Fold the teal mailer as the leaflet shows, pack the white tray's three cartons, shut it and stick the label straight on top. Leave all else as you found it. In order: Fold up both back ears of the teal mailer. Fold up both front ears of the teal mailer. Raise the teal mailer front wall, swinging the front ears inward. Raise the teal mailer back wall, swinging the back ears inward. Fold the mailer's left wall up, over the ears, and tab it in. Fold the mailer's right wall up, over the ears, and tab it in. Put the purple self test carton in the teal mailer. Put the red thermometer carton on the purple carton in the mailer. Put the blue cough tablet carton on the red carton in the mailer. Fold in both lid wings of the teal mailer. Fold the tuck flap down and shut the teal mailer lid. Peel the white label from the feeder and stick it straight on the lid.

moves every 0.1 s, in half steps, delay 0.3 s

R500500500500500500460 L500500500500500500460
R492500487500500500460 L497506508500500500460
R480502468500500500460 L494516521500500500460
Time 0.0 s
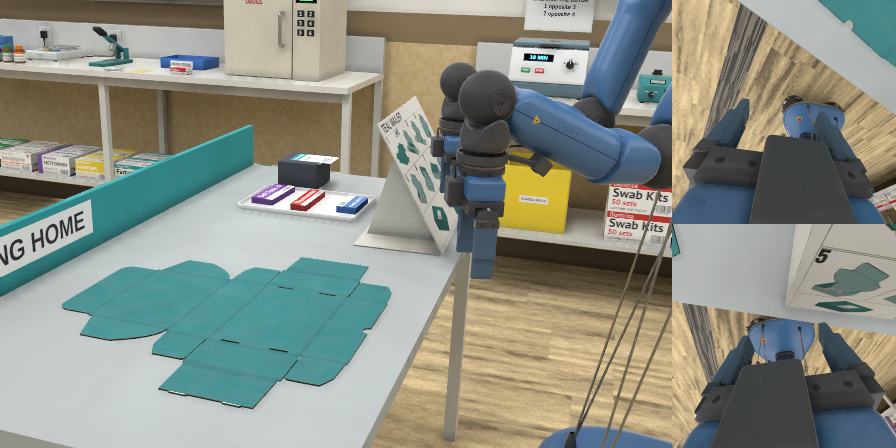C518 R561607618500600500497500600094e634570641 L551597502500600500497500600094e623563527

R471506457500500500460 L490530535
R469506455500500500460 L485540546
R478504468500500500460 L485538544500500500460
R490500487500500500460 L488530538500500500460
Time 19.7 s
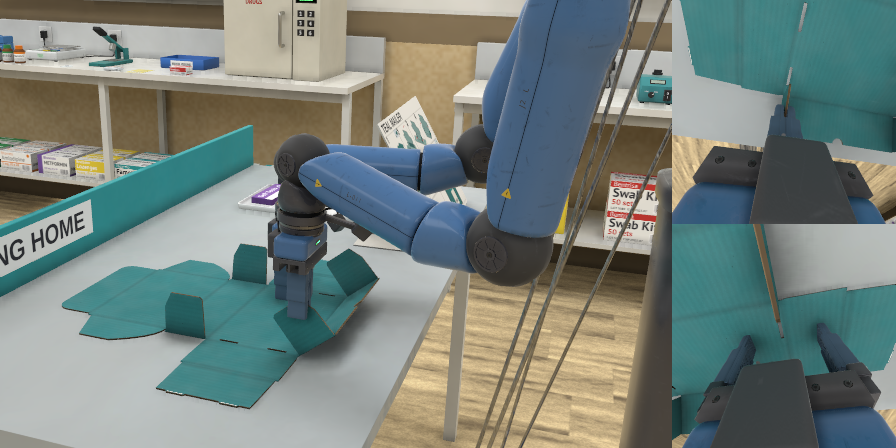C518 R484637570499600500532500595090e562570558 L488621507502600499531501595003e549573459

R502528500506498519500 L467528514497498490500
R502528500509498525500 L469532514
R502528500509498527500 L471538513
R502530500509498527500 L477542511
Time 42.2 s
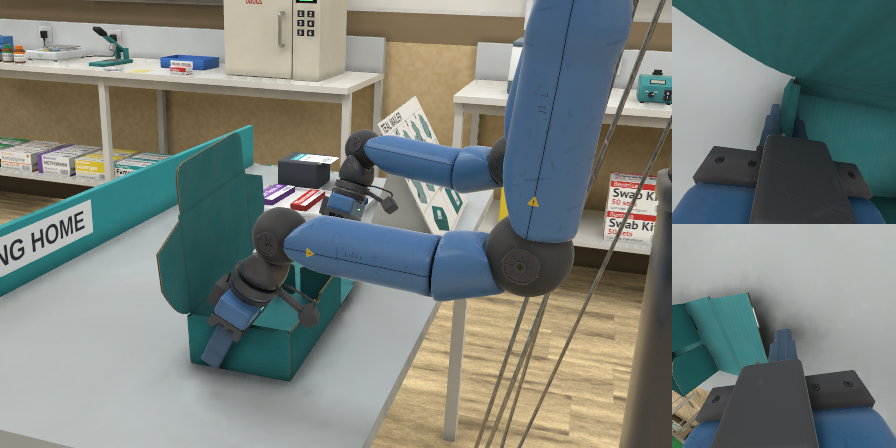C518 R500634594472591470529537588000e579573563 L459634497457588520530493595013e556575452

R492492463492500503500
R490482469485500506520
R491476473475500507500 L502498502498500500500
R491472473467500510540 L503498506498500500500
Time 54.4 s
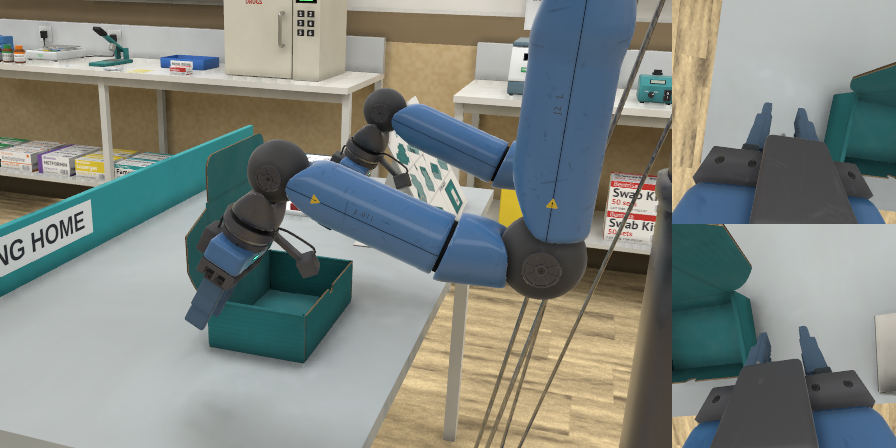C518 R502609584462592512524497597050e596574551 L458609479456589514530500595034e559575450

R621510532504474467500
R606508528504476469500
R583508520505482475500
R554506514504488483500
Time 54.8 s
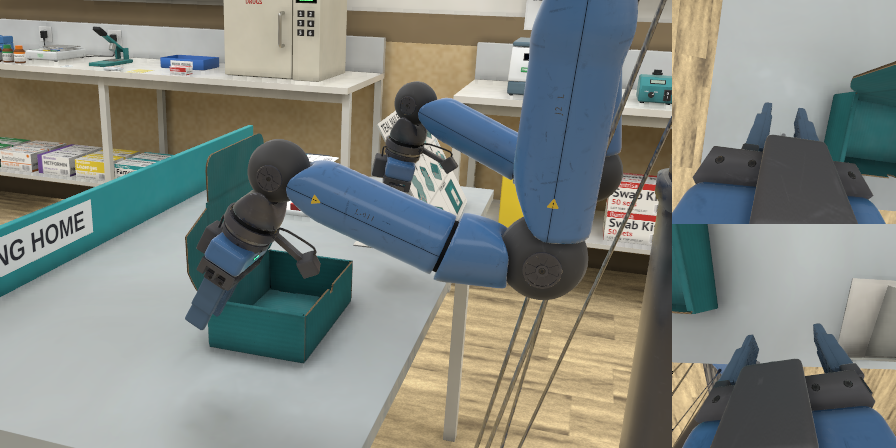C518 R529611591484598510503490599080e604573546 L458609479456589514530500595034e559575450

hold
R504500502
hold
hold
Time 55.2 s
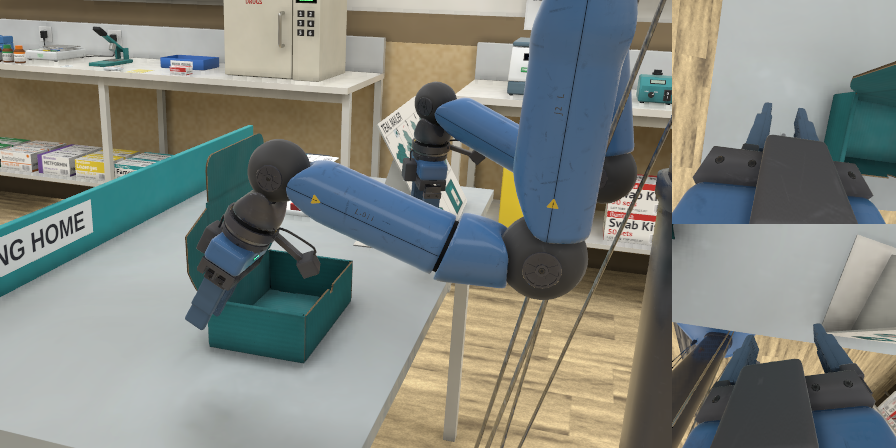C518 R544612595497599511489488599080e607572540 L458609479456589514530500595034e559575450

B500499502
B498495509
B496489520
B494483530
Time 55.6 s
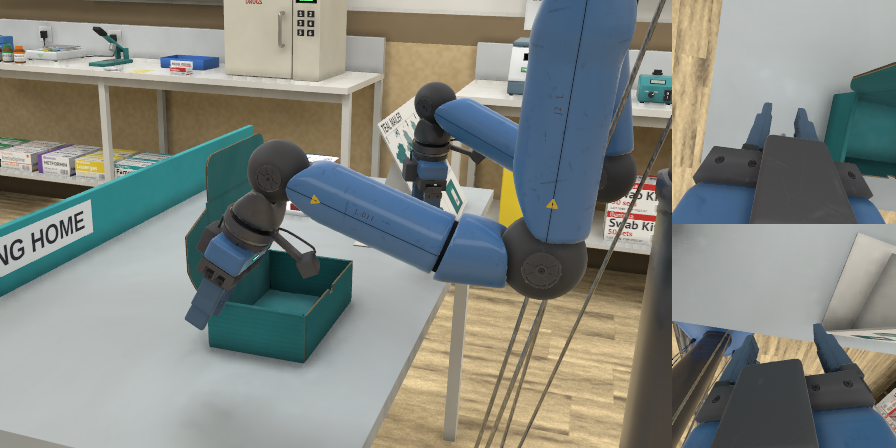C518 R544612595498599512489488599080e607572540 L458609479456589514530500595034e559575450

B493477540
B491472548
B490468556
B489465562
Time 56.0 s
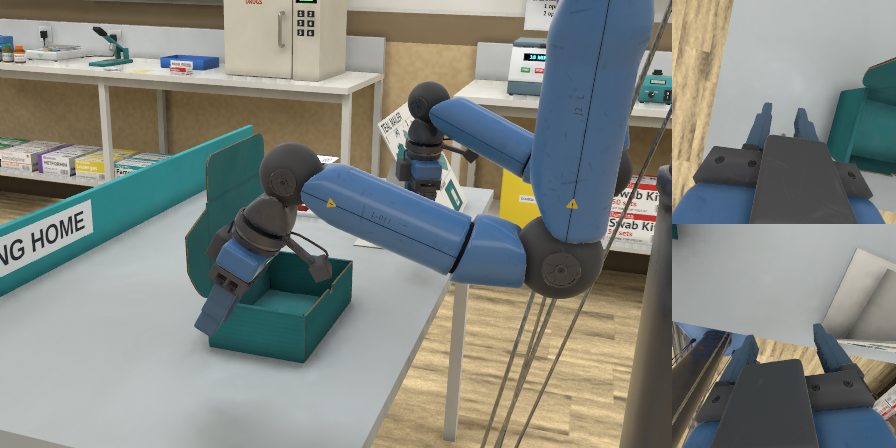C518 R540612596497599512482488598080e607572545 L463609473455589511523500597034e565575452

B489461569
B488459573
B488457575
B488456577
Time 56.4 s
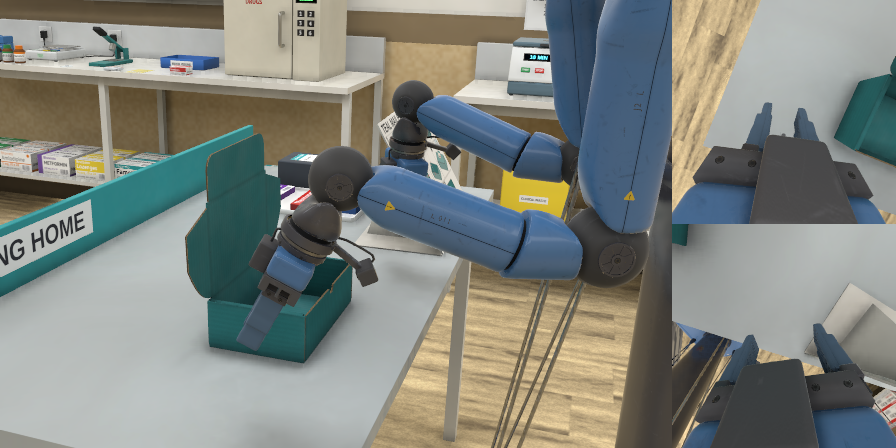C518 R532612598495599511465488593080e606572559 L478609464454589503505500600034e580575460

B488456577
B487457576
B488459573
L500500498 B489461570
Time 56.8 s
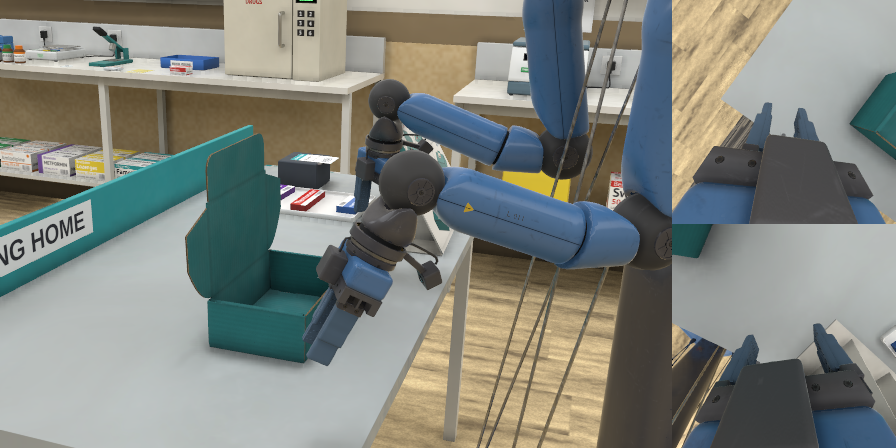C518 R519612598492599509444488582080e601572577 L499609455455589492482500598034e599575475

B489464564
B490468558
B491472550
B492477542
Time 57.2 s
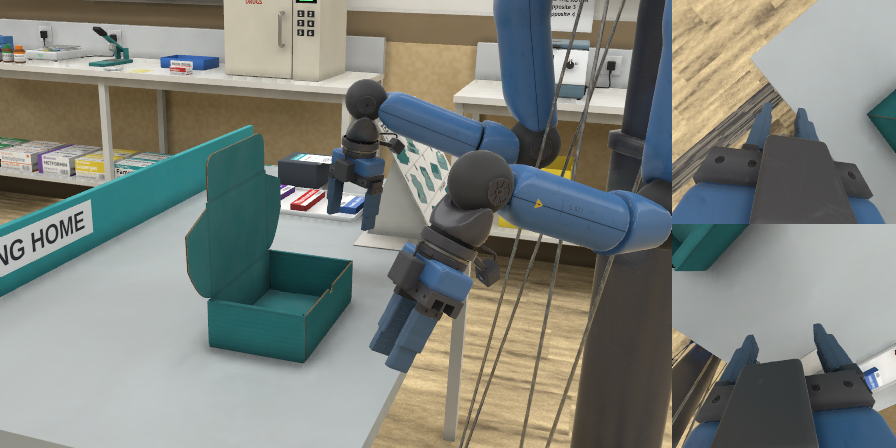C518 R508612595490599507427488567080e592572593 L520609451458589482460500592034e613575493

R500500498 B494482532
B496488522
B498493512
hold
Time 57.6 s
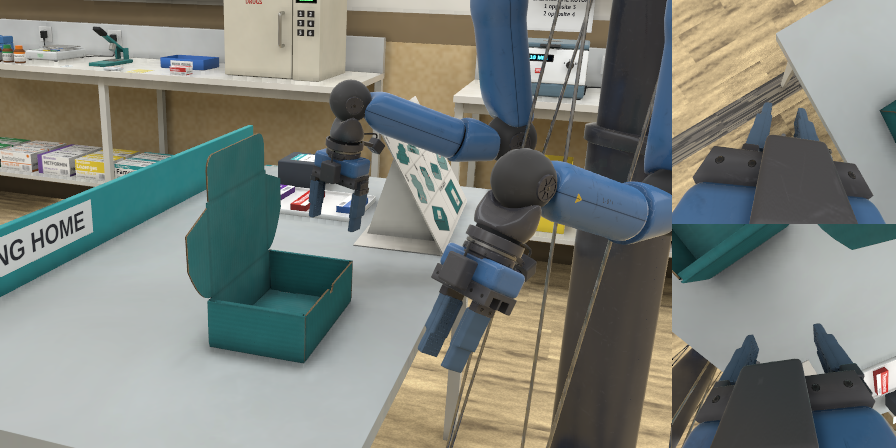C518 R501612592490599506418488556080e584572603 L534609451461589476447500585034e621575508

hold
hold
hold
hold
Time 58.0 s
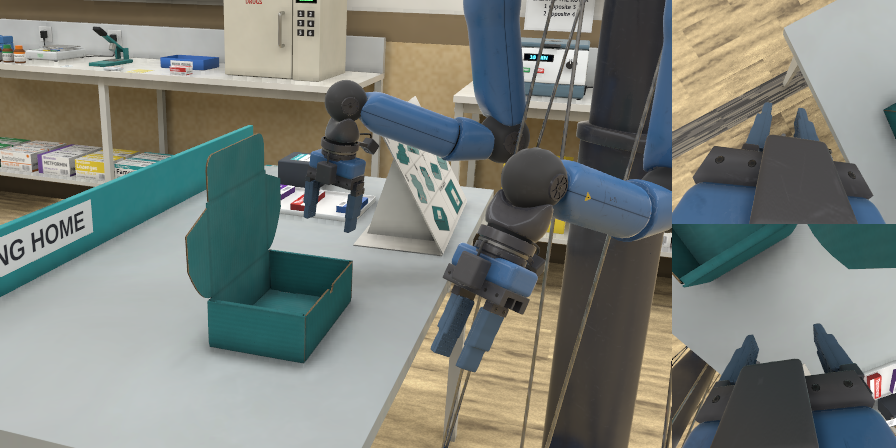C518 R499612591489599505416488553080e581572606 L537609451462589474445500583034e622575512

hold
R480504520504500496500
R457506543505498493500
R433510562509496489500
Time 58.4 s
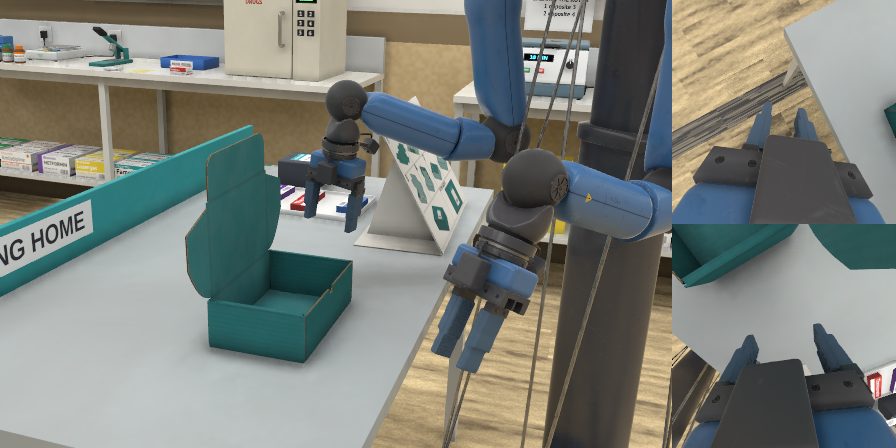C518 R500612591489599505416488553080e582572606 L537609451462589475445500583034e622575512

R416512574512496484500
R407512579514496484500
R402510578514496484500
R404508578514496482500
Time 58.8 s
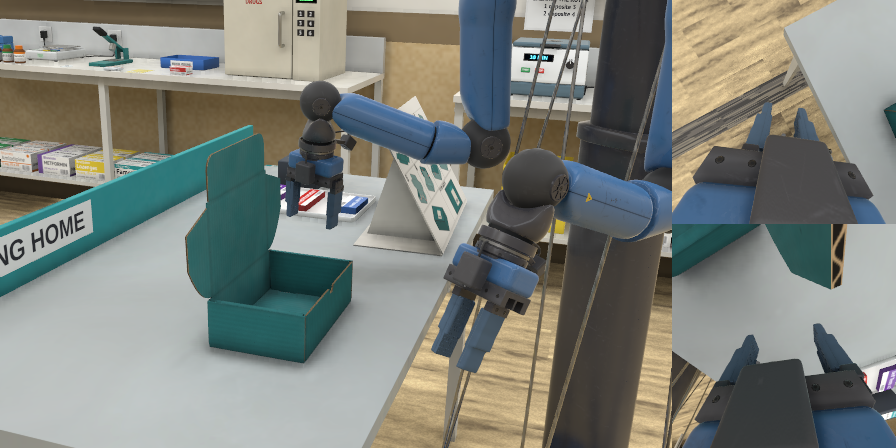C518 R489614601496599510415491551080e571574602 L537609451461589475445500583034e622575512

R404506578514494482500
R407506583512494484500
R412504591510494485500
R425504599509494487500
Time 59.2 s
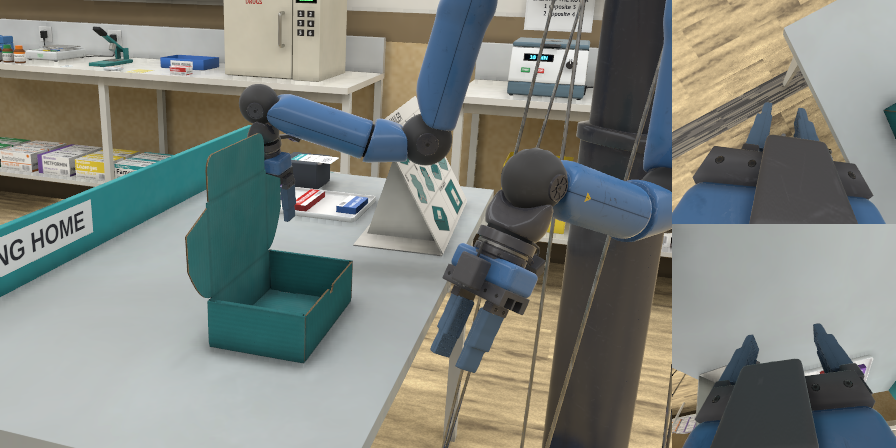C518 R467617619509598520412498548080e544573602 L537609451462589475445500583034e622575512

R440504610507494491500
R461504617505494495500
R478502623504496498500
R495502625502496502500
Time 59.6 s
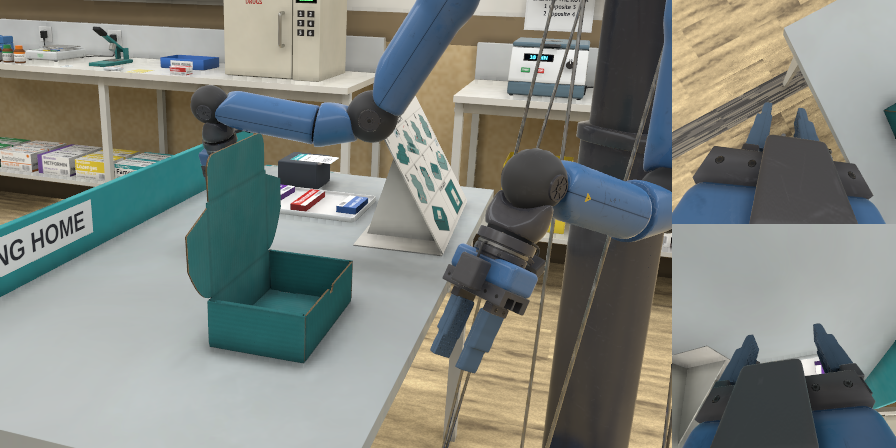C518 R449618640519594527411506544080e519564608 L537609451462589475445500583034e622575512

R507502624501494506500
R518502623499494506500
R525502624499496508500
R532502621501496510500
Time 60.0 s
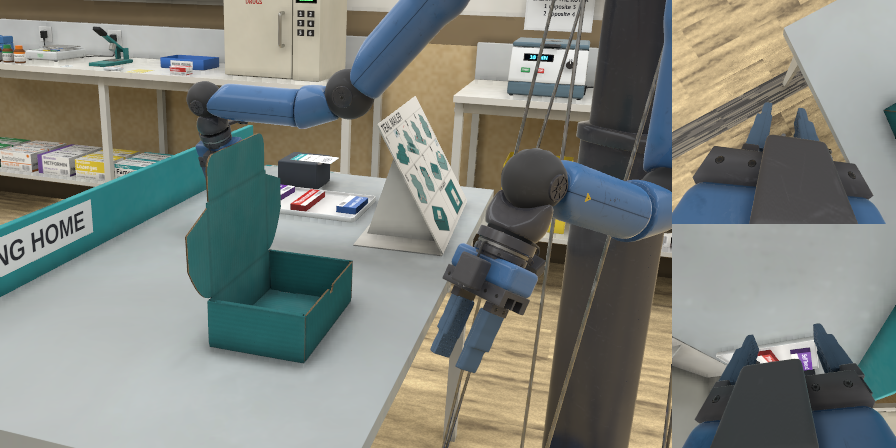C518 R446619667520594529409506541080e508555620 L537609451462589475445500583034e622575512

R538500618503496510500
R546498615503496512500
R549496607504496514500
R542496584503496512500
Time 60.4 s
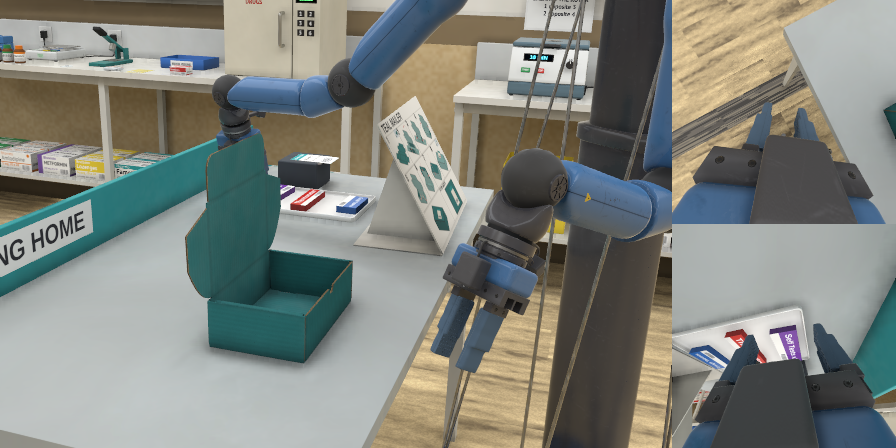C518 R452619695513595529408501538080e509552633 L537609451462589475445500583034e622575512

R531496557503496508500
R518496532503498506500
R508498513
hold
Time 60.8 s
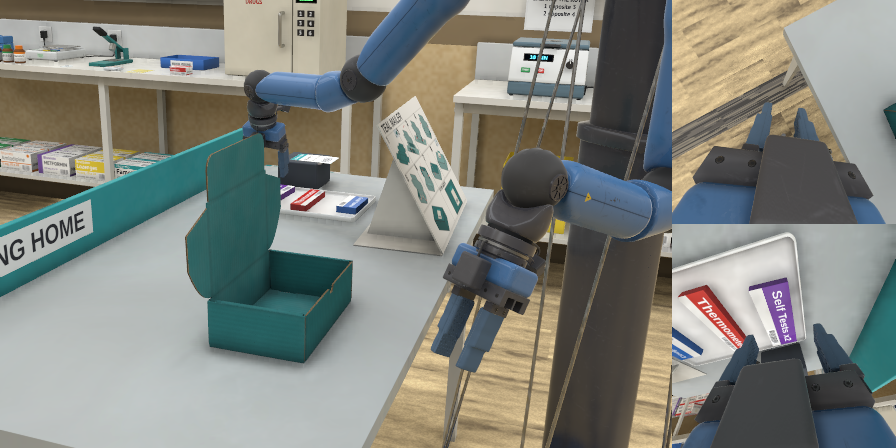C518 R461619716504595531407493536080e516551643 L537609451462589475445500583034e622575512

R500500500
hold
hold
R502518500498500500500
